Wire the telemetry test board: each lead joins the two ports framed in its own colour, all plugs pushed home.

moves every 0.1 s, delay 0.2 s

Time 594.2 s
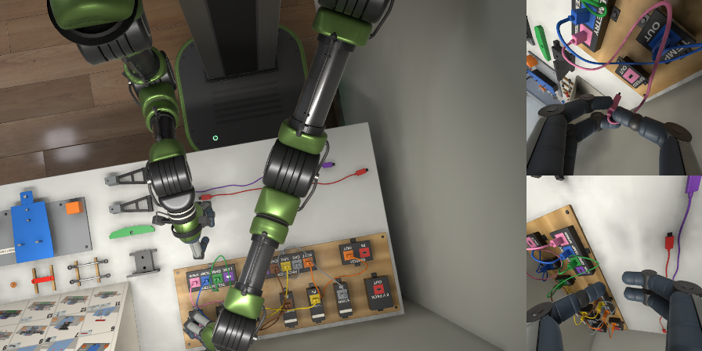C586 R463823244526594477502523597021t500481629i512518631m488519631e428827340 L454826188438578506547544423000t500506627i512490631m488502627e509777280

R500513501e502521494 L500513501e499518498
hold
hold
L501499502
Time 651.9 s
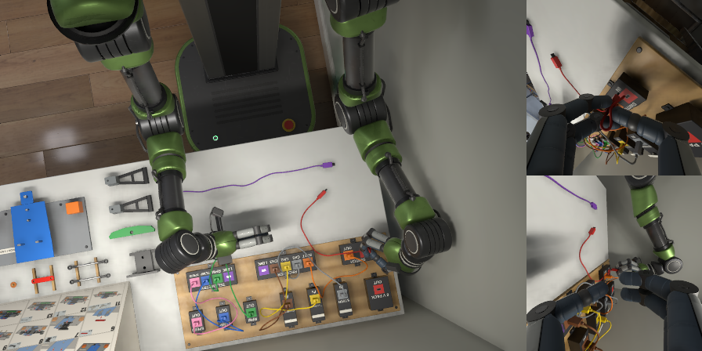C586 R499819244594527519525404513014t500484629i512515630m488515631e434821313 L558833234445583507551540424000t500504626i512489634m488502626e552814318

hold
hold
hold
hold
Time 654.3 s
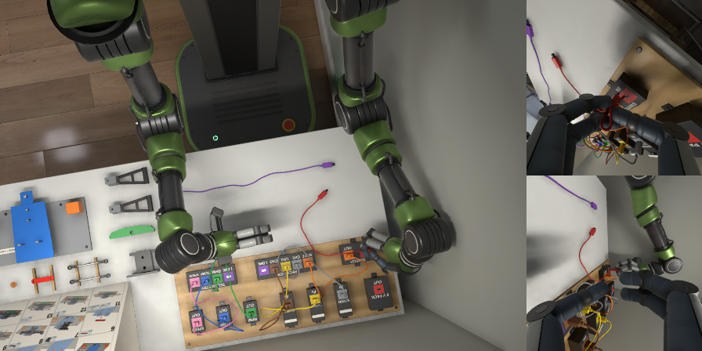C586 R499819244594527519525404513014t500484629i512515630m488515631e434821313 L558833234445583507551540424000t500504626i512489634m488502626e552814318

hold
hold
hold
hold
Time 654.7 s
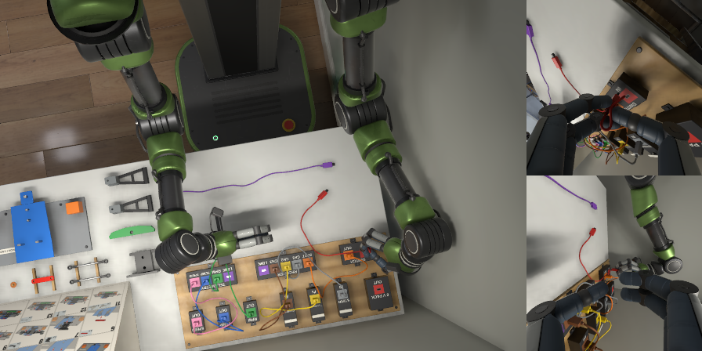C586 R499819244594527519525404513014t500484629i512515630m488515631e434821313 L558833234445583507551540424000t500504626i512489634m488502626e552814318

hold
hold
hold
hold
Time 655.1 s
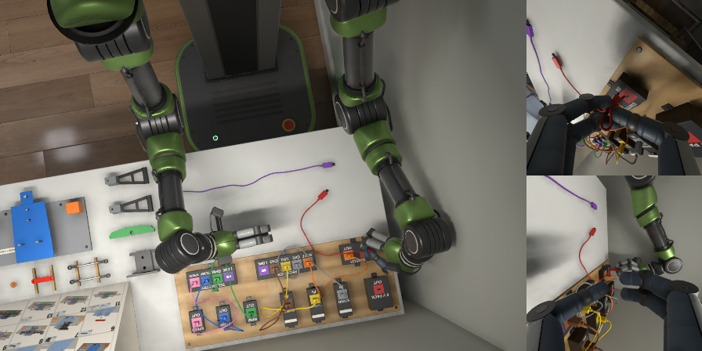C586 R499819244594527519525404513014t500484629i512515630m488515631e434821313 L558833234445583507551540424000t500504626i512489634m488502626e552814318

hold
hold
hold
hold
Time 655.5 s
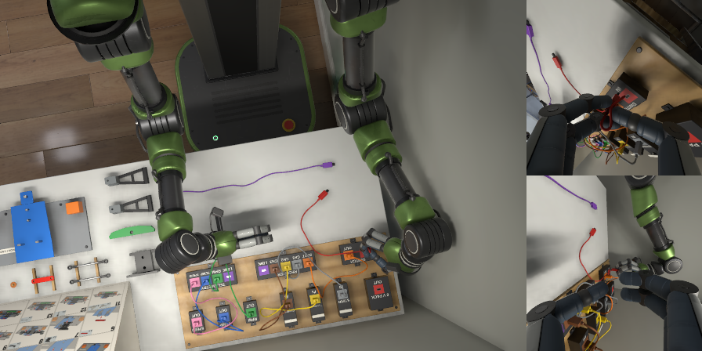C586 R499819244594527519525404513014t500484629i512515630m488515631e434821313 L558833234445583507551540424000t500504626i512489634m488502626e552814318

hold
L499501501
L499503501
L500504501
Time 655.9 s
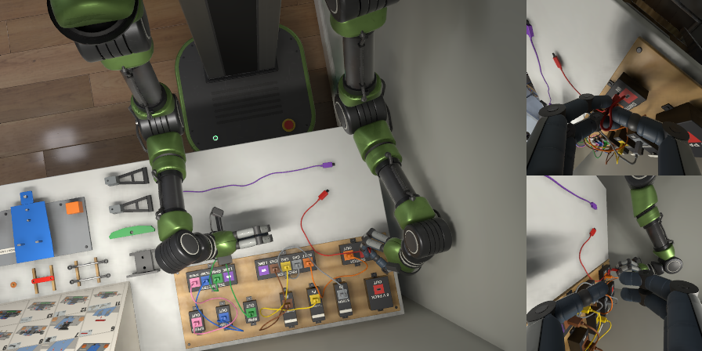C586 R499819244594527519525404513014t500484629i512515630m488515631e434821313 L558833234445583507551540424000t500504626i512489634m488502626e552814318

L500503500
L500502498
L501500495
L501499492
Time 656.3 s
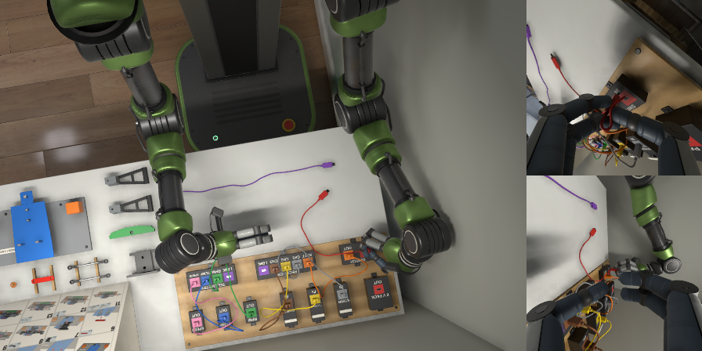C586 R499819244594527519525404513014t500484629i512515630m488515631e434821313 L558835234445583507551540424000t500504626i512489634m488502626e552815318

L502499490
L501500489
L501499489
L501499490
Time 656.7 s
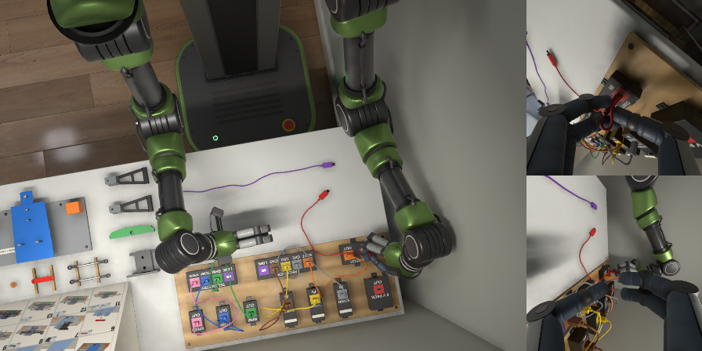C586 R499819244594527519525404513014t500484629i512515630m488515631e434821313 L558835231445583507551540424000t500504626i512489634m488502626e552814316

L501499492t500488492i500519488m500504498
L501499494t500486490i500522486m500506497
Lt500484487i500524484m500508495
L500500499t500482484i500527481m500510493
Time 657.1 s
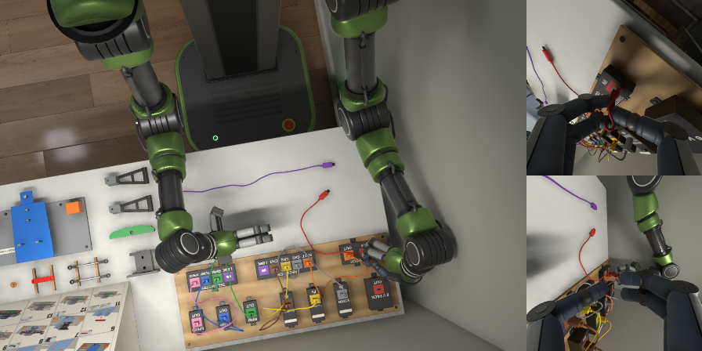C586 R499819244594527519525404513014t500484629i512515630m488515631e434821313 L559835228445583508551540424000t500503627i512487634m488502626e553812314

Lt500481482i500529479m500511492
L500500503t500480480i500530478m500512491
L499500506t500480481
L499499508m500511492
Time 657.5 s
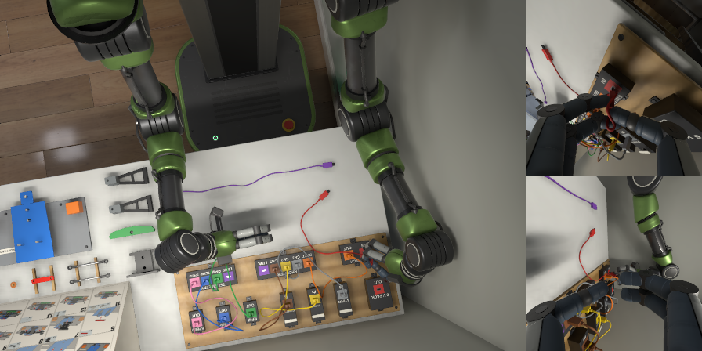C586 R499819244594527519525404513014t500484629i512515630m488515631e434821313 L559835228445583508551540424000t500503626i512487635m488503625e553812313

L498500509
L498500508
Lt500483486i500527481m500509495
Lt500486489i500525484m500506497
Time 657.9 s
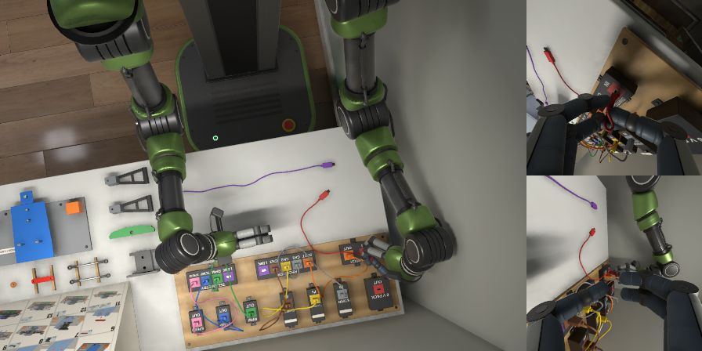C586 R499819244594527519525404513014t500484629i512515630m488515631e434821313 L559835230445583507551540424000t500502625i512487635m488503625e553813315

Lt500489492i500522486m500504499
L500499501t500492495i500519488m500501500
Lt500489493i500521487m500503499
Lt500487490i500523485m500506497
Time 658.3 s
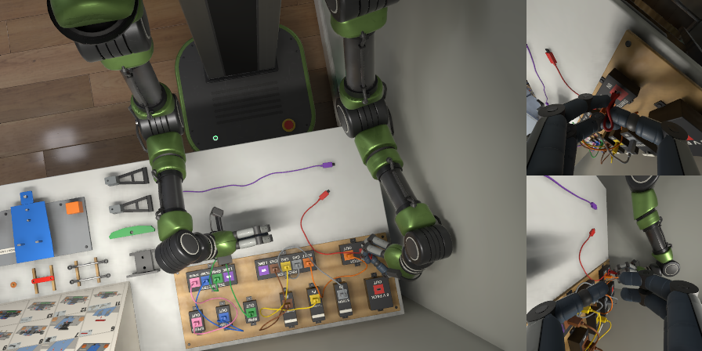C586 R499819244594527519525404513014t500484629i512515630m488515631e434821313 L558835231445583507551540424000t500503626i512487635m488503626e552813316

Lt500489492i500520487m500504498
Lt500491494i500518489m500502499
hold
hold
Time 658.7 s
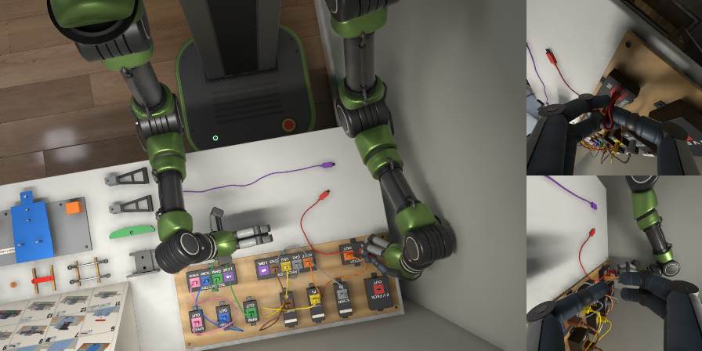C586 R499819244594527519525404513014t500484629i512515630m488515631e434821313 L558835231445583507551540424000t500503627i512488635m488502626e552813316

Lm500503499
hold
hold
hold
